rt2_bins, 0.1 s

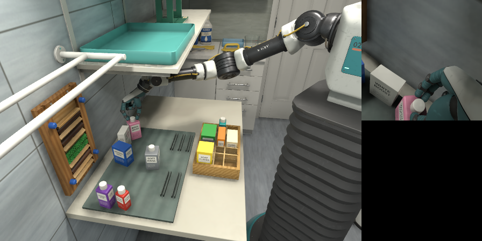R 454 -699 121, 15 16 -98, 74 -67 0, 25, tips 15 27 124, 24 67 125, 7 67 125, -10 40 66, -21 39 60. Base. Camera 908 160 696, -55 -64 -54, -75 67 -2

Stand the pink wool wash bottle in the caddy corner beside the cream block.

0 128 128 128 128 128 128 208 128 131 128 128 126 128 128 125 128 128 128 128 128 128 128 128 128 128
